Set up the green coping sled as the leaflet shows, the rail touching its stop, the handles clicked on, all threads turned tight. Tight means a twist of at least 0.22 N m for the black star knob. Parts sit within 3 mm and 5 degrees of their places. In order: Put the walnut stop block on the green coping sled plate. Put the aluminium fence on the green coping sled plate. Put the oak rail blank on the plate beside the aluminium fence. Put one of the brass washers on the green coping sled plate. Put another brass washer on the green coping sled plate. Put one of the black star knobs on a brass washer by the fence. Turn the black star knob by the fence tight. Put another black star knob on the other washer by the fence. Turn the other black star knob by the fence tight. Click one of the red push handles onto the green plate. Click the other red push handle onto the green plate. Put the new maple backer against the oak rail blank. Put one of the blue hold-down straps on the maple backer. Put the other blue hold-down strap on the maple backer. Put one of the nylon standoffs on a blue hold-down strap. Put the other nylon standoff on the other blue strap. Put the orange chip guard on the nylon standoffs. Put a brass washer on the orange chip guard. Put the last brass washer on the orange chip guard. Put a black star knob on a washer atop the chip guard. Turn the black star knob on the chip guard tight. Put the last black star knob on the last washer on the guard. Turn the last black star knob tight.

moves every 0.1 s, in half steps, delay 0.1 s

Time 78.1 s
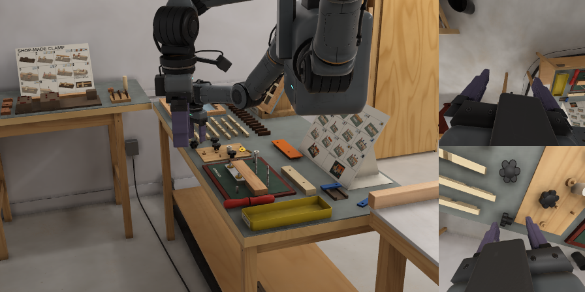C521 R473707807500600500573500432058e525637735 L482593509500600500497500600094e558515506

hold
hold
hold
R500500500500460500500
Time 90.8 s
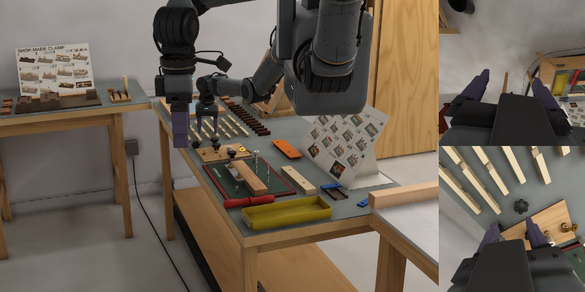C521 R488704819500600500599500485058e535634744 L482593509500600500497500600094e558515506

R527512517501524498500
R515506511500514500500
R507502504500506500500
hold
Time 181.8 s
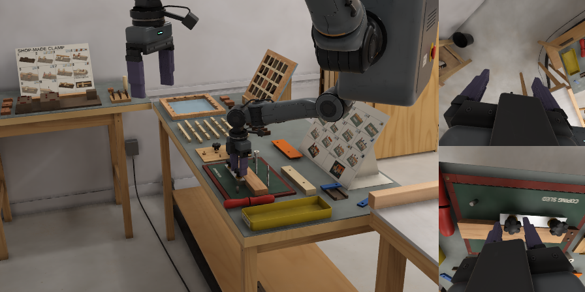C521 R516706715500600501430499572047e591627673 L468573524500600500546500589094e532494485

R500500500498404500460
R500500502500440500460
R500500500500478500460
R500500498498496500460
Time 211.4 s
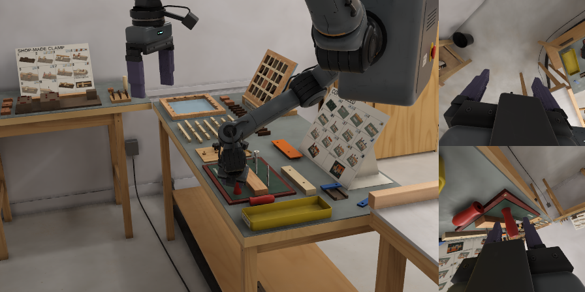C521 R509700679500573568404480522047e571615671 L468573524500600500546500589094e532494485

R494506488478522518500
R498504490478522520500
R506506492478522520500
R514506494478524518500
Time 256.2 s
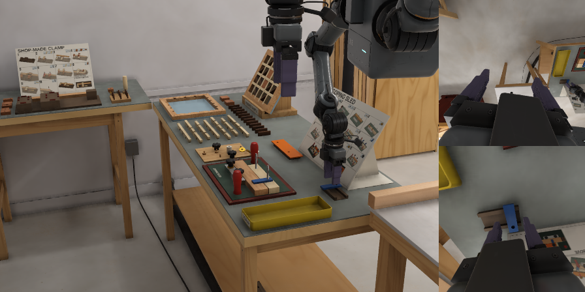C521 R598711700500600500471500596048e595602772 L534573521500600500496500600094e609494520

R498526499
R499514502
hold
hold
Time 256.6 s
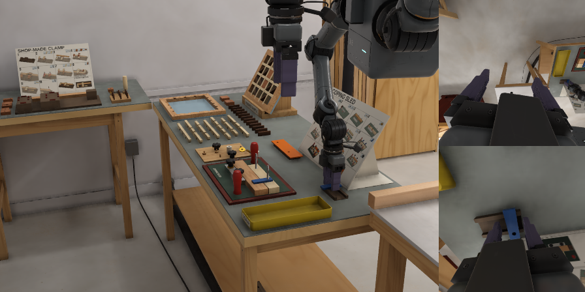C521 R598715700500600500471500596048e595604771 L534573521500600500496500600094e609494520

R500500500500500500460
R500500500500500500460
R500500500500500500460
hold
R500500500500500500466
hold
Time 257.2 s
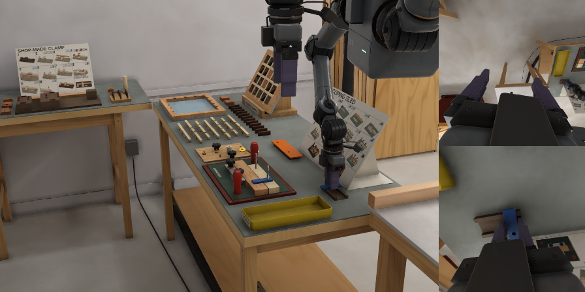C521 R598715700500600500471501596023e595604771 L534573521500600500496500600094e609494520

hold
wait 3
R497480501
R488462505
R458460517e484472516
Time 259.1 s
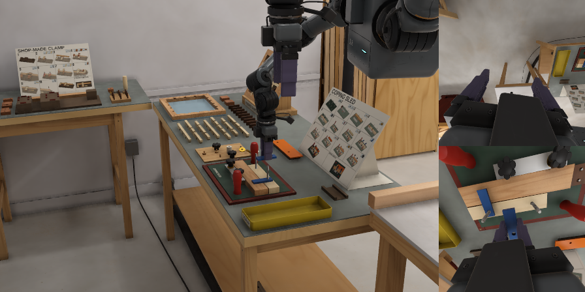C521 R537693723500600499471501596023e578588774 L534573521500600500496500600094e609494520

R452488519502500501500
R476494509
hold
hold
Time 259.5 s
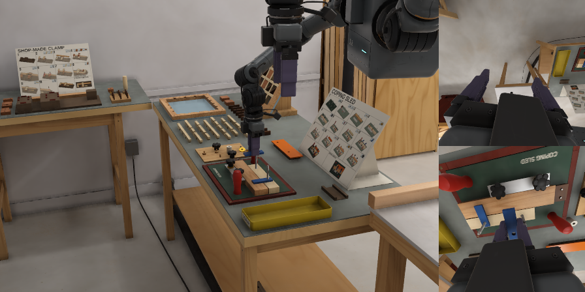C521 R530691725500600500471500596023e575588773 L534573521500600500496500600094e609494520

hold
hold
R500500500
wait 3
R496502511
R492504525
R490506533
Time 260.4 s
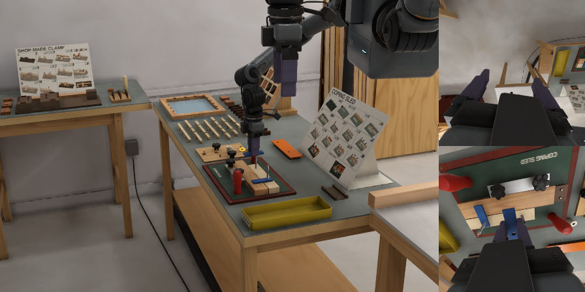C521 R530692727500600500471500596023e576588774 L534573521500600500496500600094e609495520

R491508532
R493510519
R498514508
R500514500
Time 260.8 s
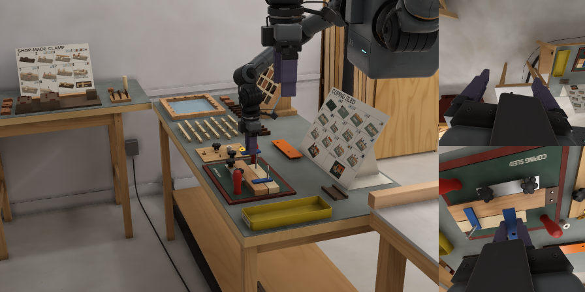C521 R528694732500600500471500596023e576588774 L534573521500600500496500600094e609495520

R500512500
R500506500
hold
hold
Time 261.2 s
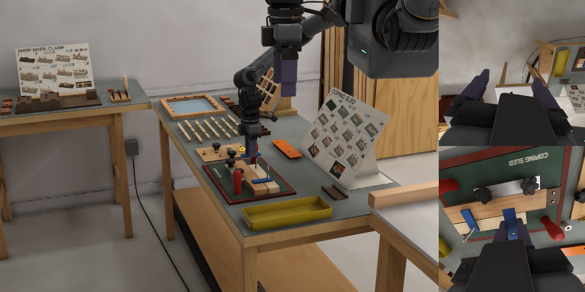C521 R528696732500600500471500596023e576588774 L534573521500600500496500600094e609494520

R500500500
R500502500
R500518500
R500534500
R501548498
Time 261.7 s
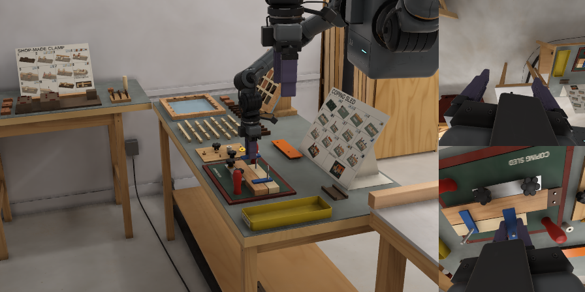C521 R528700732500600500471500596023e576590772 L534573521500600500496500600094e609495520

R500552500
R500542500
R499526502
hold
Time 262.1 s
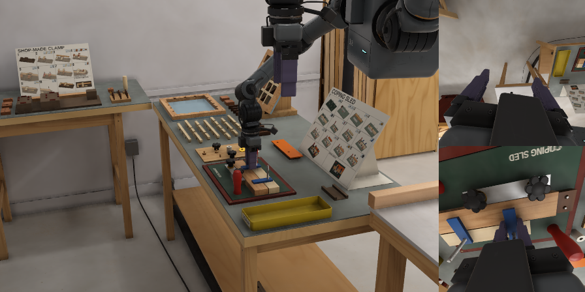C521 R528709732500600500471500596023e575595769 L534573521500600500496500600094e609494520

R500502500
hold
hold
R500500500500500500513
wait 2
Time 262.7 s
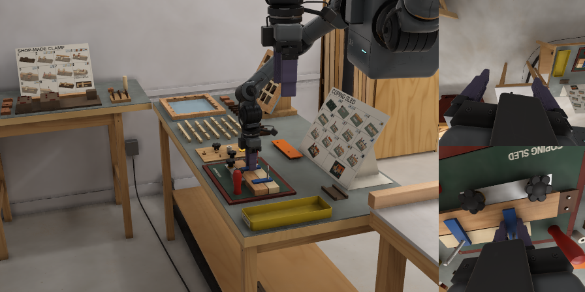C521 R528709732500600500471500596026e575595769 L534573521500600500496500600094e609494520

hold
R500496500
R500478500
R499456502
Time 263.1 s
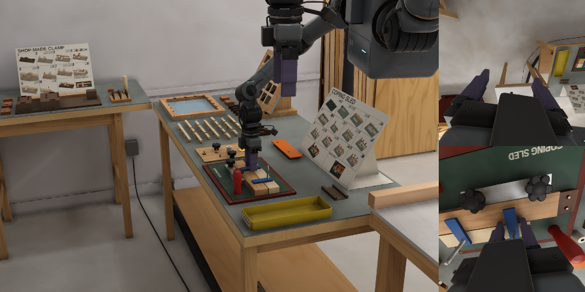C521 R528707732500600500471500596036e575594770 L534573521500600500496500600094e609495520

R497436510500494500500
R494426518500488500510
R487438534500478500500
R481462549498468499500
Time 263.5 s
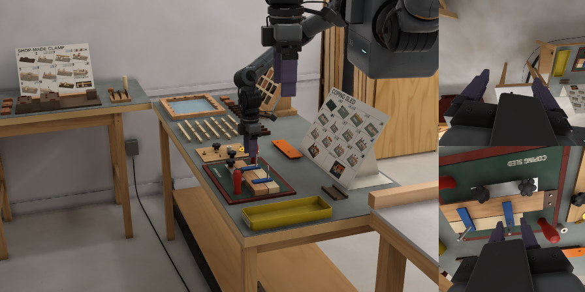C521 R527693736499600500462500592036e578586775 L534573521500600500496500600094e609495520

R481484556498462499500
R482496559500462500500
R481502556500464500500e495484504
R480502555500464500500
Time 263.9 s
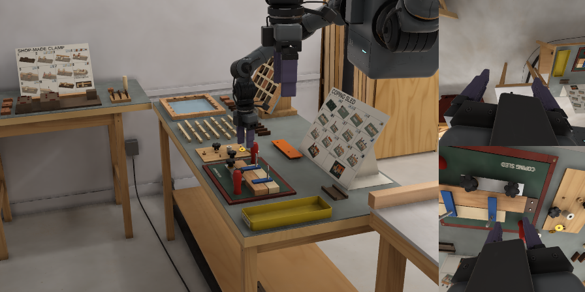C521 R522691749500600499437501578046e578582777 L534573521500600500496500600094e609495520

R479500557500462500500
R481502556500462500500
R481502556502464501500
R481502556502464501500
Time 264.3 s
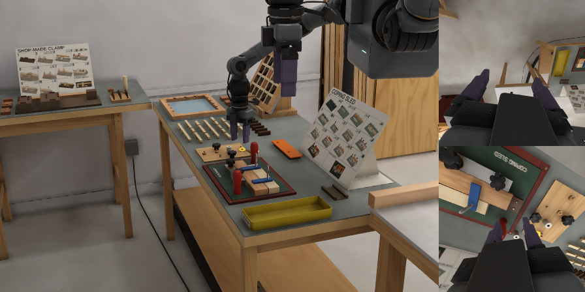C521 R518691762500600500417500557046e577580777 L534573521500600500496500600094e609495520

R480502555500462500500
R479502557500462500500
R480500558500464500500
R481500556502464501500
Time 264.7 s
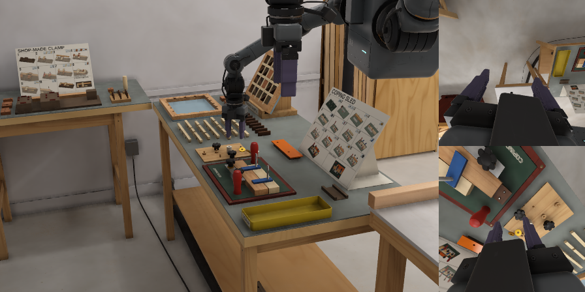C521 R513692774500600499405501531046e574581776 L534573521500600500496500600094e609495520

R481504556502462501500
R481510556500464500500
R483530550500468500500
R486550540500472500500
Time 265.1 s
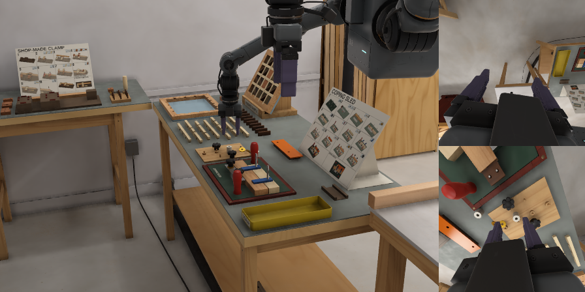C521 R509695787500600499400500504046e568583771 L534573521500600500496500600094e609495520

R492552521500484500500
R496542507
R502528501502500501500
R500512500
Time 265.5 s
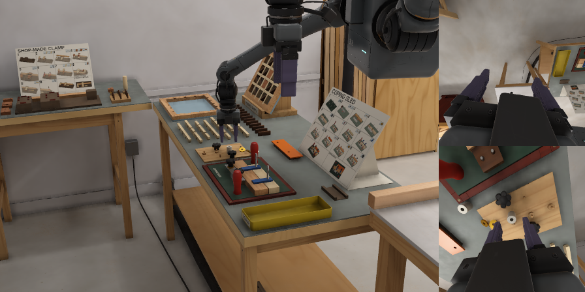C521 R508704789500600499400500497046e562590764 L534573521500600500496500600094e609494520

R501502503
hold
hold
hold
R500504500500490500500
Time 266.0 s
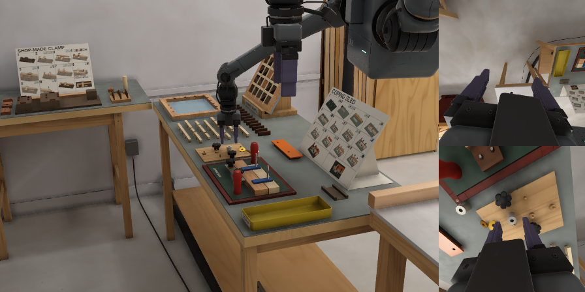C521 R508705790500600500400500497046e562590764 L534573521500600500496500600094e609495520

R500508500500480500500
R499510497500474500500
R499512497500472500500
R501524498500476500500
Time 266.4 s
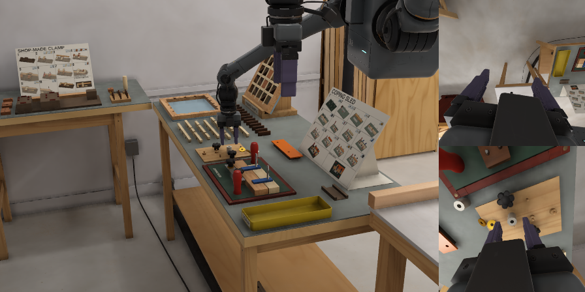C521 R508706789500600500402500481046e560591762 L534573521500600500496500600094e609495520

R500534500500484500500
R500534500500492500500
R500524500
hold
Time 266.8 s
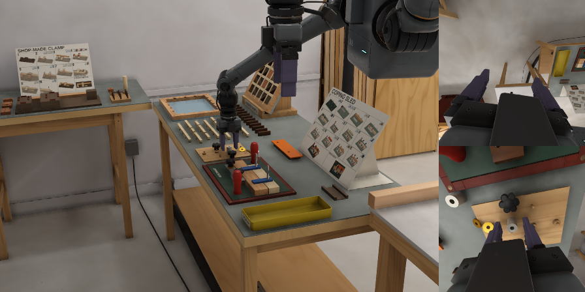C521 R508713789500600499404500471046e556598753 L534573521500600500496500600094e609494520

R500504500
hold
R500500500500500500460
R500500500500500500460
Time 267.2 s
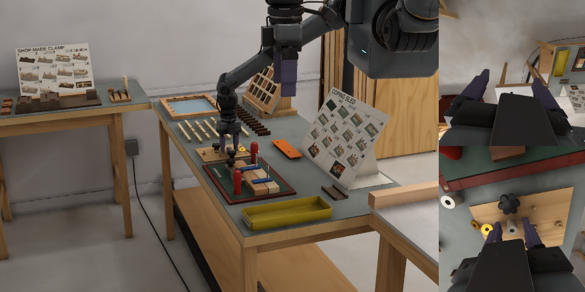C521 R508714789500600499404500471046e555599752 L534573521500600500496500600094e609495520

R500500500500500500460
hold
R502500501500500500467
hold
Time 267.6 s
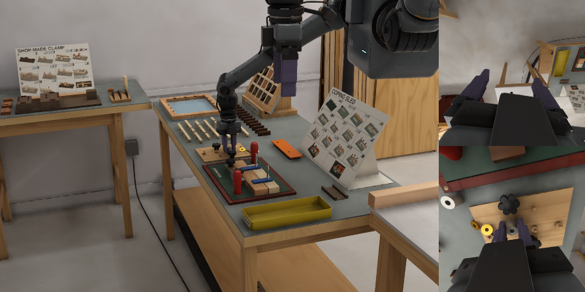C521 R508714789500600499404500471020e555599752 L534573521500600500496500600094e609495520

hold
hold
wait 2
R500484500
R502466497500502500500
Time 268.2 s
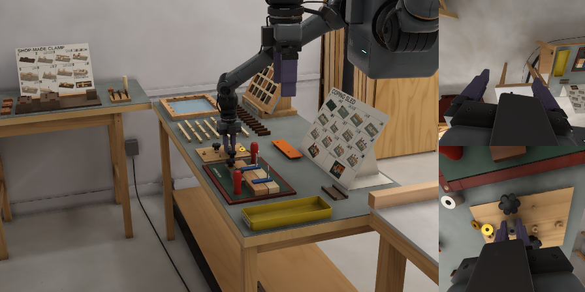C521 R508713789500600500404500471019e557597755 L534573521500600500496500600094e609495520

R507454483500508500500
R514450460500516500500
R519456439500522500500
R525468425498528499500
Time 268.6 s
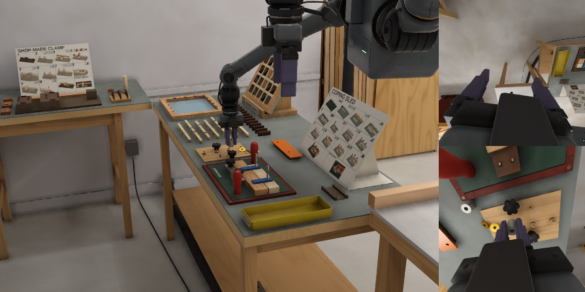C521 R511702782500600501402500482019e569587770 L534573521500600500496500600094e609495520

R530476413498532499500
R530478413498532499500
R531478414497532501500
R531478414498534499500
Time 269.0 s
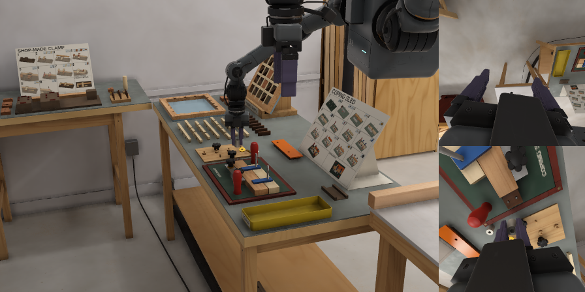C521 R518697763500600500400500507019e576584776 L534573521500600500496500600094e609495520

R530478416500534500500
R529478415500534500500
R532478417498534499500
R529478418498532499500
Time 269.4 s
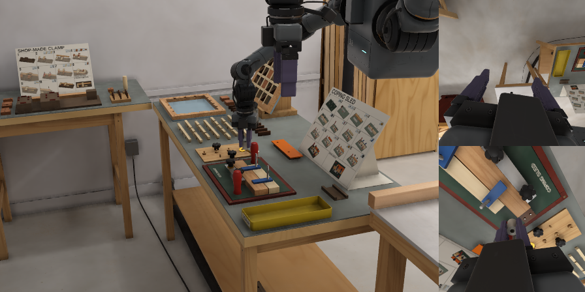C521 R525692744500600500405500533019e579583777 L534573521500600500496500600094e609495520

R526482432500526500500
R517488450500520500500
R509494473498512499500
hold
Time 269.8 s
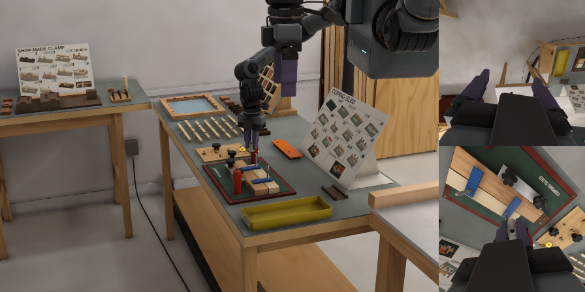C521 R529689733500600500412500547019e578585776 L534573521500600500496500600094e609495520

hold
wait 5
R502500501
R512502503
R523508504
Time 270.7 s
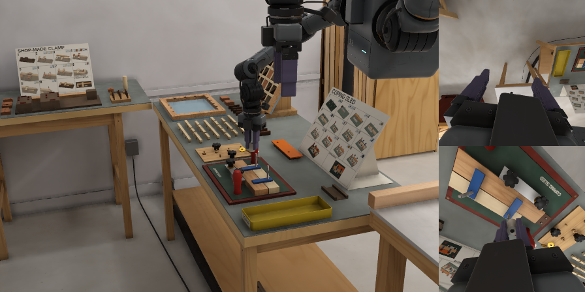C521 R529689733500600499412500547019e579585776 L534573521500600500496500600094e609495520

R520514505
R508516502
R502516501
R500514500
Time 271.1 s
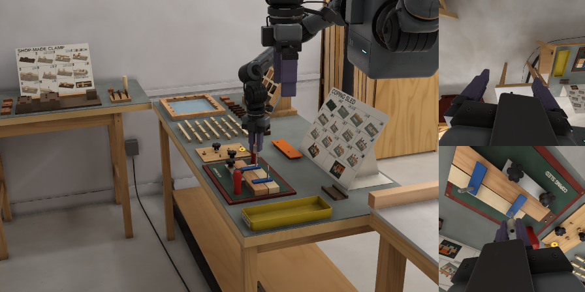C521 R533692733500600499412500547019e580585777 L534573521500600500496500600094e609495520

R500508500
hold
hold
R500514500
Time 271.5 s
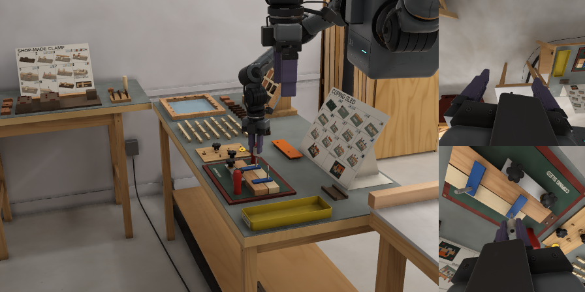C521 R533693733500600499412500547019e580586776 L534573521500600500496500600094e609495520

R500530500
R500542500
R500546500502500501500
R500538500
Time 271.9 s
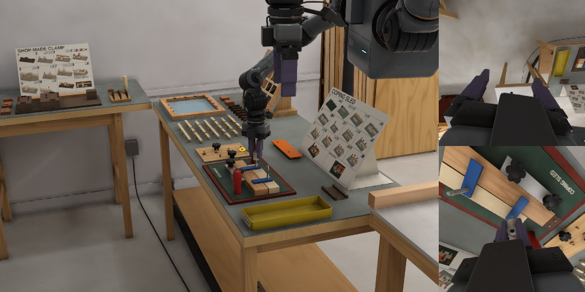C521 R533701733500600499412500547019e579590774 L534573521500600500496500600094e609495520

R500522500
R500508500
hold
hold
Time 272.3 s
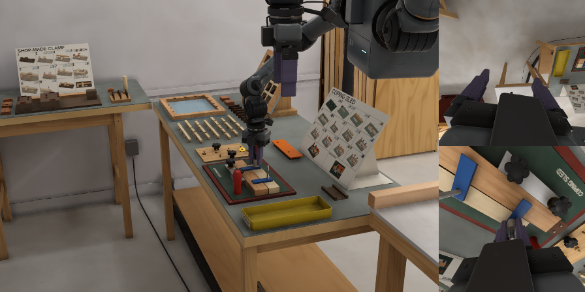C521 R533705733500600500412500547019e579592773 L534573521500600500496500600094e609495520

R500500500
R500500500500500500515
hold
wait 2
R500496500
